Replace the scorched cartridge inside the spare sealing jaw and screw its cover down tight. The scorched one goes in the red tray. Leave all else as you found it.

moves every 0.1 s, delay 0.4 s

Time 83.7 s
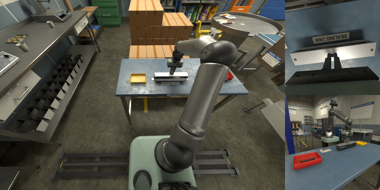C555 R567640405500600500401500515008e567546321

R500500500500556500500
R500500500500556500500
R500500500500556500500
R500501500500556500500e487499502
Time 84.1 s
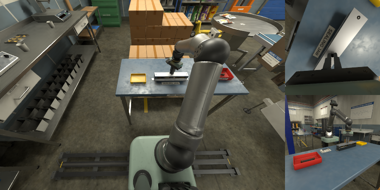C555 R567640405500600500447500585008e560545322

R500501500500556500500
R500501500500556500500
R500500500499552500500
R500500500499533500500
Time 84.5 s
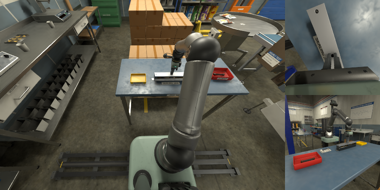C555 R567640405500600500531500595008e553544323

hold
hold
hold
R500500500500500499510
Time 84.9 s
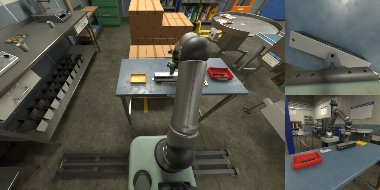C555 R567640405499600500592501540008e547544325

R500500500500500499508
hold
hold
R500500500500487500500
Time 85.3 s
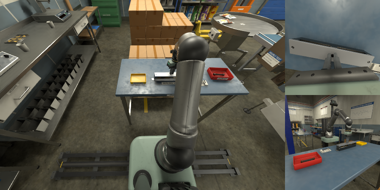C555 R567640405499600500595501531008e546544325

R500500500500464500500
R500500500500449501500e518499496
R500500500500444501500
R501500500500444500500
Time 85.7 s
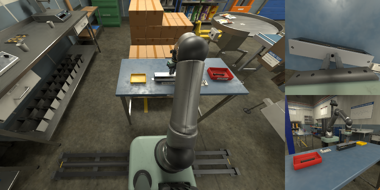C555 R567640405500600500595500531016e546544325

R499500500500444500500
R500500500500443500500
R501500500500443500500
R500500500500444500500
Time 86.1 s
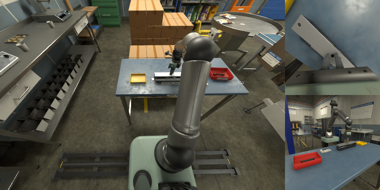C555 R567640405500600500554500584016e552544324

R500500500500444500500e518502497
R500500500500444500500
R500501500500444500500
R499501500500443500500
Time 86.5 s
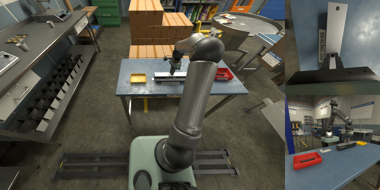C555 R567640405500600500469500595016e558544323

R500500500500444500500
R500500500500444500500
R500500500500444500500e519507498
R500500500500444500500
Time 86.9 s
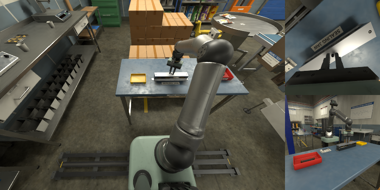C555 R567641405500600500408500538016e565546322

R501500500500444500500
R499500500500443500500
R500500500500444500500
R500500499500444500500
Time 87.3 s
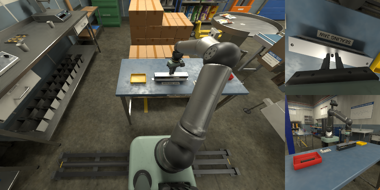C555 R567641405500600500411500454016e572548321

R500500500500444500500e517511499
R500500500500444500500
R500501500500443500500
R499500500500456500500
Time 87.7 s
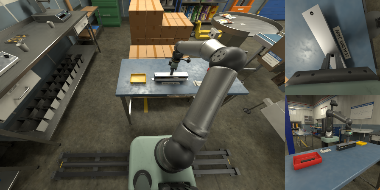C555 R567640405500600500478500402016e579551320

R500500500500480500500
R500500500500496500484
hold
hold
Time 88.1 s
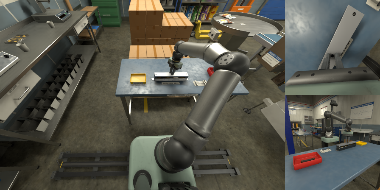C555 R567640405500600500561500421016e586556320

hold
R500500500500513500500
R500500500500536500500
R500500500500551500500e489491500
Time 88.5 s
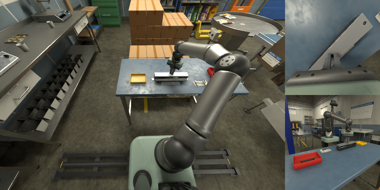C555 R567640405500600500574500433008e587557320

R500500500500556500500
R500500500500557500500
R500500500500556500500
R500500500500556500500e486493501
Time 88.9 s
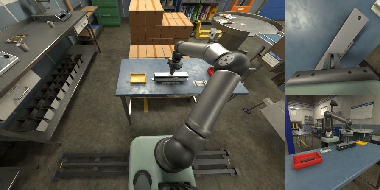C555 R567640405500600500554500416008e584555320

R500500500499556500500
R500500500499556500500
R500500500500556500500
R500500500500556500500
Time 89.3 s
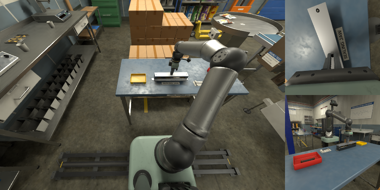C555 R567641405500600500471500404008e578551320

R500500500499557500500
R500500500499557500500e487496502
R500500500500556500500
R500500500500556500500
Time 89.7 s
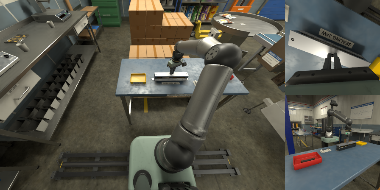C555 R567640405500600500408500461008e571547321

R500500500500556500500
R500500500500556500500
R500500500500556500500
R500500500500556500500e487499502
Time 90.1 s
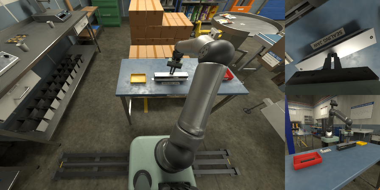C555 R567641405500600500411500546008e564546322

R500500500499556500500
R500500500499557500500
R500500500500557500500
R500500500500556500500
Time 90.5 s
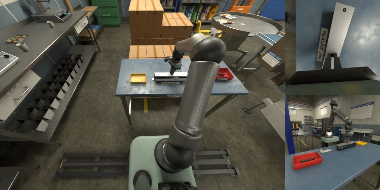C555 R567641405500600500477500597008e557544323

R500500500500556500500
R500500500500543499500e491500502
R500500500500520499500
R500500500500505500500
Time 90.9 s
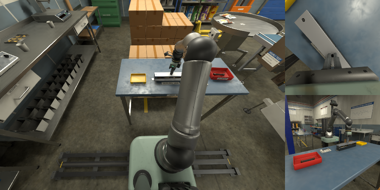C555 R567640405500600500560500580008e551544324

hold
hold
R500500500500500500510
R500500500500500500508
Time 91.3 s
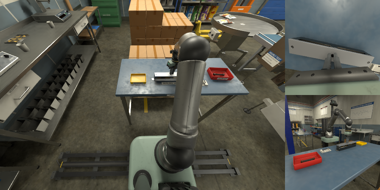C555 R567641405500600500595500531008e547544325

hold
hold
R500500500500487500500
R500500500500463500500
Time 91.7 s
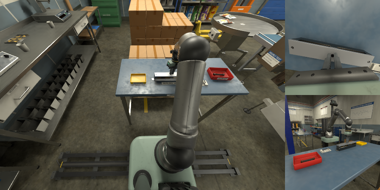C555 R567641405500600500595500530010e547544325

R500500500500448500500
R500500500500444500500
R500500500500444500500
R501500500500444500500
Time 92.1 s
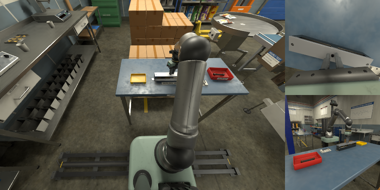C555 R567641405500600500593500538016e547544325

R500500500500444500500
R500500500500444500500e518502497
R500500500500443500500
R501500500500443500500
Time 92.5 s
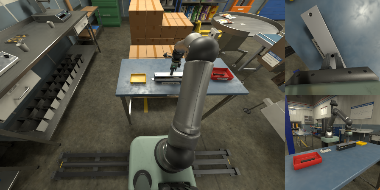C555 R567641405500600500534500594016e553544324

R499500500500444500500
R500501500500444500500
R500501500500444500500
R500500500500444500500e518505498
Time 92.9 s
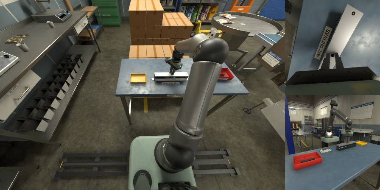C555 R567640405500600500441500580016e560545322

R500500500500444500500
R501500500500444500500
R500500500500443500500
R500500500500443500500
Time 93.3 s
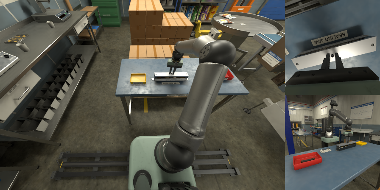C555 R567641405500600500402500517016e566546321

R500501500500444500500
R500500500500444500500e517509498
R500500499500444500500
R500500500501444500500
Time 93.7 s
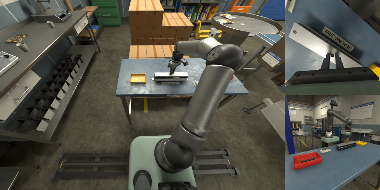C555 R567641405500600500431500427016e574549321

R499500500500444500500
R500500500500444500500e516513500
R501501500500456500500
R501500500500480500500
